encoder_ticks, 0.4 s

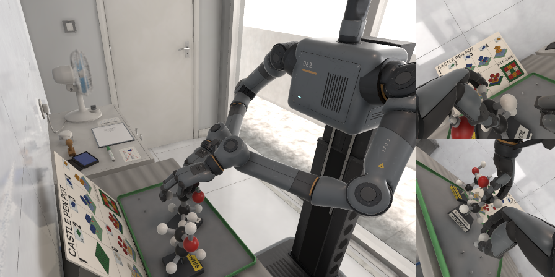R joints -3 52 -43 112 -28 -26 56, 507 -168 882, 47 -1 -88, 76 51 40, 18, tips 17 30 123, 25 64 124, 6 65 124, -14 43 56. L joints 35 22 -63 95 -11 -61 83, 593 -68 943, 30 -21 -93, -95 3 -31, 74, tips 17 -1 124, 28 -90 125, 6 -93 125, -14 -43 56. Torso joints 742. Base. Camera 839 536 1481, -44 -76 -47, -87 49 2
2012,2641,1556,3326,1730,1757,2689,18,17,30,123,25,64,124,6,65,124,-14,43,56,2443,2301,1331,3127,1926,1352,2991,74,17,-1,124,28,-90,125,6,-93,125,-14,-43,56,742,0,0,2048

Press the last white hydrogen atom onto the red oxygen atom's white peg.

2013,2641,1556,3325,1731,1757,2689,3,21,58,112,24,49,119,6,51,118,-13,43,56,2478,2375,1314,3146,2055,1518,2868,60,21,-56,114,26,-61,122,6,-67,121,-13,-43,56,742,0,0,2048
